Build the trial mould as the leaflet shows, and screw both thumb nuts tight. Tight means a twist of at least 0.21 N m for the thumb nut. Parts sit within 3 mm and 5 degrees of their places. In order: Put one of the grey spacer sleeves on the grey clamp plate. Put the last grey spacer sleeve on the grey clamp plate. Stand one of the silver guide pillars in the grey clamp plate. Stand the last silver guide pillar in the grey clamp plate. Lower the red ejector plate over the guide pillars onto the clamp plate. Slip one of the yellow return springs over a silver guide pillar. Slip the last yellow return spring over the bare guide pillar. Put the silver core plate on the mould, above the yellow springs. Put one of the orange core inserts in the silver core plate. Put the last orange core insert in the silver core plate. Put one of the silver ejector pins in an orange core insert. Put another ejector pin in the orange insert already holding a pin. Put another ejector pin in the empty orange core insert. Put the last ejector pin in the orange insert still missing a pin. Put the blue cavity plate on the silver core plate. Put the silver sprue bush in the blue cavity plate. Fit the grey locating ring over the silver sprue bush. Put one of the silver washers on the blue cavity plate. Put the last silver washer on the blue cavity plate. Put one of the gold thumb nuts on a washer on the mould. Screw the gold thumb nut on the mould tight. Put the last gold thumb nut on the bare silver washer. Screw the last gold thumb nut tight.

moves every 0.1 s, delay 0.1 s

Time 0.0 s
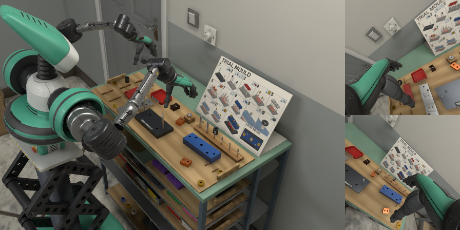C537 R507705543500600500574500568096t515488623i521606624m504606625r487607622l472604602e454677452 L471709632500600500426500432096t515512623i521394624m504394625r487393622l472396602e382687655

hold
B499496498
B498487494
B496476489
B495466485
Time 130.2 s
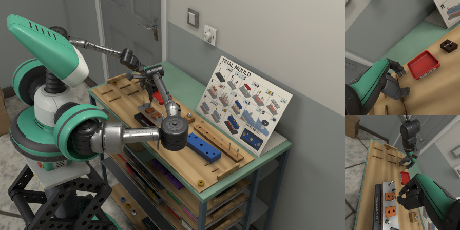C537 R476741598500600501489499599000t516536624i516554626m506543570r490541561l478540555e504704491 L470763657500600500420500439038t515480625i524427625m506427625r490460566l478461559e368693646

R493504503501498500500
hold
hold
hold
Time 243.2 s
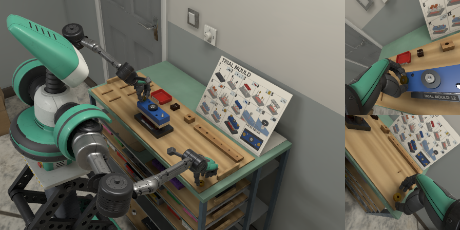C537 R530769500500600500553500585038t515520624i523573625m506573625r490540566l478539559e462700420 L469750610501600500454500411018t514470624i524437625m505437625r490459561l479460555e391687640

Lr500499497l500500498
L500499501l500499498
Lt505471489i497515495m500513495r500499498l500499498
Lt504477492i497511496m501510496r500499498
Ll500499499
Lt505475491i498512495m500511495r499499499
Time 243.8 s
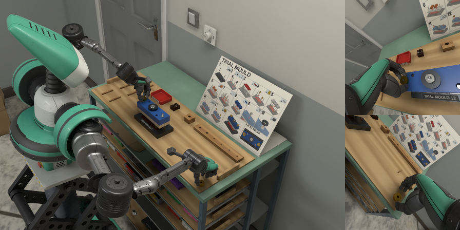C537 R530769500500600500553500585038t515520624i523573625m506573625r490540566l478539559e462700420 L469750610501600500454500411019t514471624i524437625m506438625r490458557l478459551e390687640

L500499501500507500500t505470488i498515494m499513494
L500499500500520500500t505467486i497516494m499514493
L500499500500531500500e471501510
L500499500500535499500m500513494
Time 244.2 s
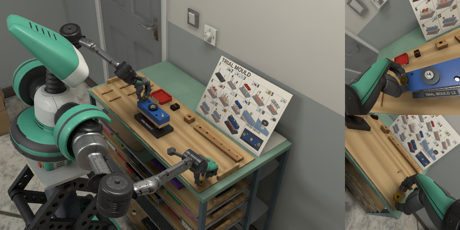C537 R530769500500600500553500585038t515520624i523573625m506573625r490540566l478539559e462700420 L469750610500600500444500417018t515471624i524437625m506438624r490458556l478458551e387687641

L500499500500536499500t501475491i499514496m500509497r500499499
L500499499500536499500t498476491m500507497
L500499499500533500500t497473489i499516494m500509496e474505505
L500499498500528500500t497470488i498518494m500510495
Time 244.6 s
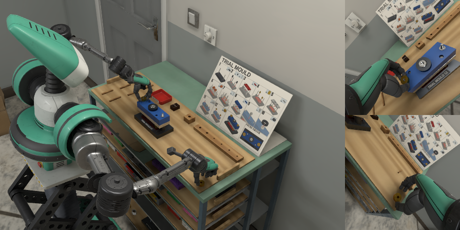C537 R530769500500600500553500585038t515520624i523573625m506573625r490540566l478539559e462700420 L468750610501600500409501460018t519470624i523435625m506440624r490457556l478458551e375690645

R500500499 L500499498500523500500t497469487i498519493m500511495
L500499498500522500500
L500499498500522500500t497469487
L500499497500522500500
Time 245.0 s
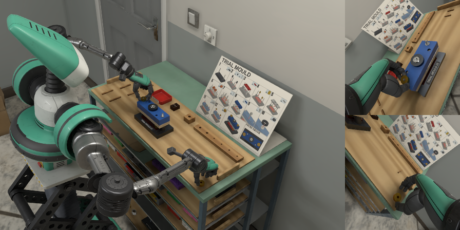C537 R530769500500600500553500585038t515520624i523573625m506573625r490540566l478539559e462700420 L469750611501600500400501491017t519470624i523435625m506440624r490457556l478458551e368691646

L499499497500522500500
L499499497499522500500t495469487e498501500
L499499497499519500500
L499499496500514500500
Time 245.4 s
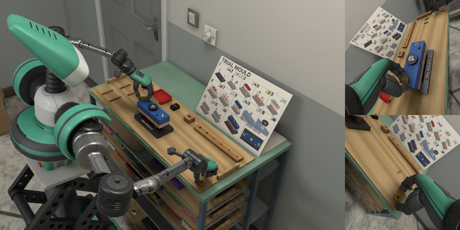C537 R531769500500600500553500585038t515520624i523573625m506573625r490540566l478539559e462700420 L469750611501600500402501520017t519470624i523435625m506441624r490457556l478458551e366693646

L499499496500510500500
L499499496500508500500t494469487m500508496
L499499497500508501500
L499499497500508501500
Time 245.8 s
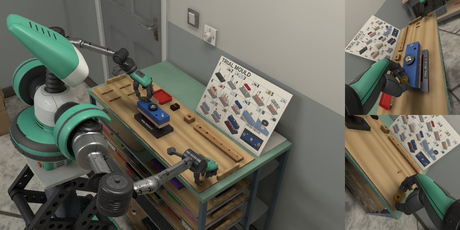C537 R530769500500600500553500585038t515520624i523573625m506573625r490540566l478539559e462700420 L469750611502600500405502532016t519469624i524435625m505441624r490457556l478458551e366694646

L499499497500508501500t492470487
L499499497499508500500
L499499496499508500500
L499499496500508501500
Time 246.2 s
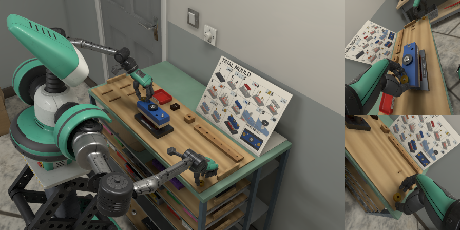C537 R530769500500600500553500585038t515520624i523573625m506573625r490540566l478539559e462700420 L469750611502600500409501541016t519469624i525435625m505441624r490457556l478458551e367695646

L499499496500509501500t491470487
L499499496500509501500
L499499496500509500500
L499499496500509500500t490470486
